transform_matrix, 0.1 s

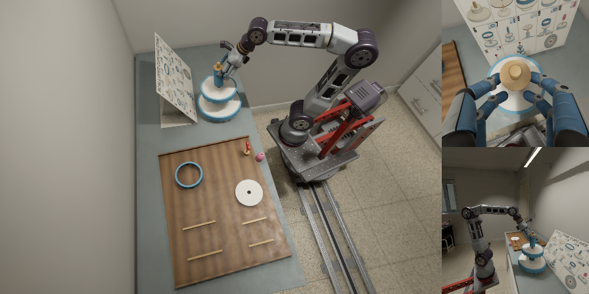R 664 -246 249, 45 -29 -85, -52 -85 1, 40, tips 18 -28 147, 18 29 147, -18 21 146, -18 -21 146. Base. Camera 1014 509 1001, -20 -46 -87, -91 42 -1
matrix: 0.724 -0.523 0.450 0.664 -0.439 -0.852 -0.285 -0.246 0.533 0.009 -0.846 0.249; gripper: 0.040; thumb: 0.018 -0.028 0.147; index: 0.018 0.029 0.147; middle: -0.018 0.021 0.146; ring: -0.018 -0.021 0.146
base: 0.000 0.000 0.000

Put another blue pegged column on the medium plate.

matrix: 0.726 -0.523 0.447 0.662 -0.433 -0.852 -0.295 -0.247 0.535 0.020 -0.845 0.239; gripper: 0.025; thumb: 0.018 -0.023 0.146; index: 0.018 0.022 0.146; middle: -0.018 0.022 0.146; ring: -0.018 -0.022 0.146
